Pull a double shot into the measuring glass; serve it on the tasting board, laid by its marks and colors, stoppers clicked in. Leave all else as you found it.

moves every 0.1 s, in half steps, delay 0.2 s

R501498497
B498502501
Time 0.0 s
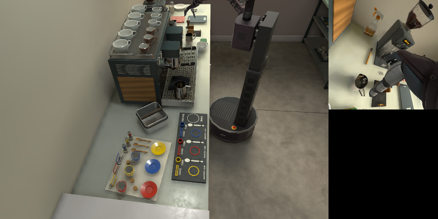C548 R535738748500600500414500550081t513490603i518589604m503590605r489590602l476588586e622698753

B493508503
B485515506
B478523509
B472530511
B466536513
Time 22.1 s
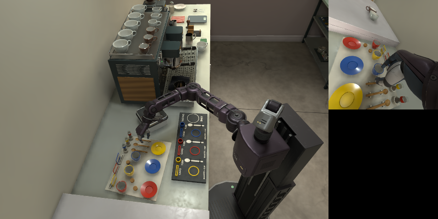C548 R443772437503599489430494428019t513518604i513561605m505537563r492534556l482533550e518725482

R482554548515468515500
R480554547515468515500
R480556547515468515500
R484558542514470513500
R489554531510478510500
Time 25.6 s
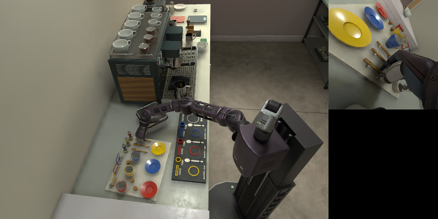C548 R434804458484598506467500405001t513529605i514550605m505537562r492534555l482533550e509740471

Rt500504499i500498499
Rt501507498i501494498m500500498r500500499l500500499
R502500499m500500497r500500497l500500498
Rt501508498i501494498
Rm500500497l500500498
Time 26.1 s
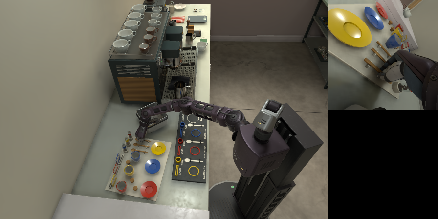C548 R434804458484598506467501405000t513531605i513548606m505537561r492534555l482533549e509740471

Rr500500498l500500498
hold
hold
hold
Rm500500498r500501499l500501499
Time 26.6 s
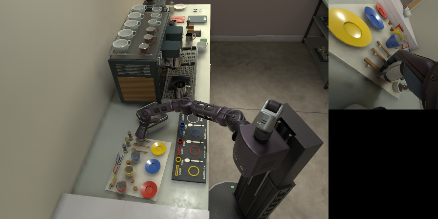C548 R434804458484598506467500405000t513531605i513548606m505537558r492534551l482533546e509740470

hold
hold
R504474498
R504450498
R506430499e513460525
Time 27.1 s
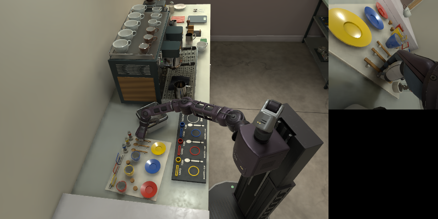C548 R434803458484598506467501405000t513531605i513548606m505537556r492534550l482534545e509739471

R509422500e519456526
R517418502
R526420507
R545428512500498500500
R566442517
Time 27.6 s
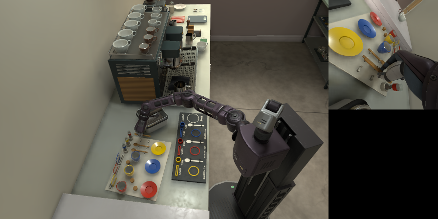C548 R437785458483598506467501406000t513532605i513548606m505537556r492534550l482534545e515729479

R586474522500496500500
R598502527
R604520529497496499500
R604526526497496499500
R603528527499496498500
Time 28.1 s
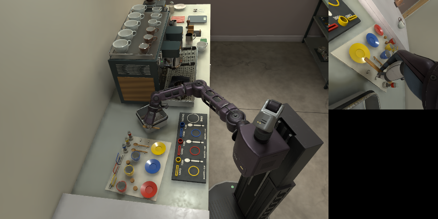C548 R456777464483598506469501405000t513532605i513548606m505537556r492534550l482534545e536724493

R603528527
R603528527499496498500e585482519
R603528527
R601526528500496500500
R603528527500496500500
